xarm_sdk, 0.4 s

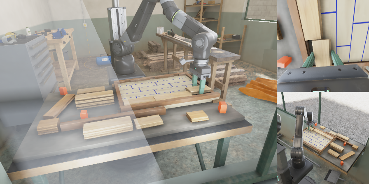R 591 280 852, 0 0 -100, -100 1 0, 55. Base. Camera 1297 -157 1226, -88 18 -43, 22 97 -5
arm.set_servo_cartesian([590.6, 280.2, 851.9, -180.0, 0.0, -90.4])
arm.set_gripper_position(426)
base.move(0.0, 0.0, 0.0)

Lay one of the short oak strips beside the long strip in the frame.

arm.set_servo_cartesian([591.3, 279.0, 842.3, -179.9, 0.0, -89.9])
arm.set_gripper_position(542)
base.move(-0.1, -0.1, 0.0)
